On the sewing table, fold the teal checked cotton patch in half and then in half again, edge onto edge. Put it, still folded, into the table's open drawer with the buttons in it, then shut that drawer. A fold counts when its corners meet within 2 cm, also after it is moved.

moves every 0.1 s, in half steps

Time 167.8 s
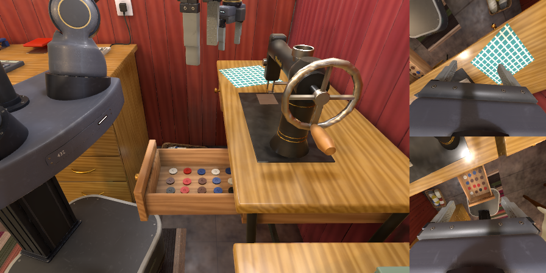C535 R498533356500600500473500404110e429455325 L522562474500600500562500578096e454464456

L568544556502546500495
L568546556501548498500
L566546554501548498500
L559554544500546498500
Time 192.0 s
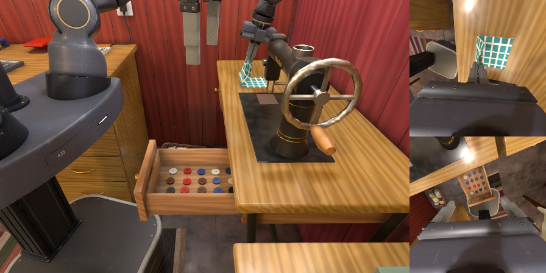C535 R498533356500600500473500404110e429455325 L539575469476597500597524501002e481490456

L537518500501500512500
L539526501501500506500
L539536501501500498500
L533540501500500490500
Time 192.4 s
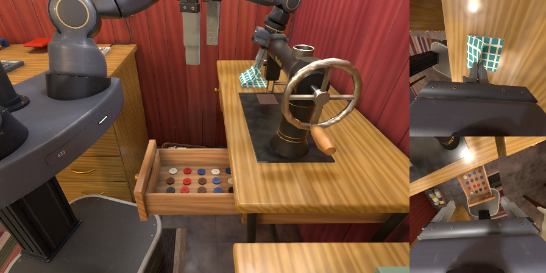C535 R498533356500600500473500404110e428455325 L547581469470595500595530501002e490506452

L525540500499500488500
L517534502500500492500
L508520500
hold
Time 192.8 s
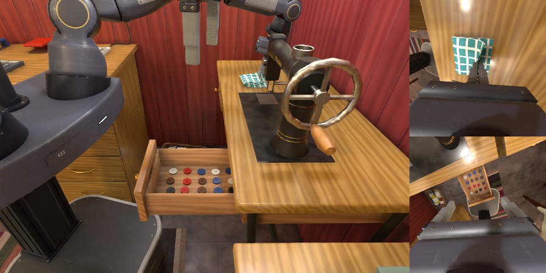C535 R498533356500600500473500404110e428455325 L552588469476597500597524501002e492512452

L498500499
hold
L498502499
L498508499500500498500
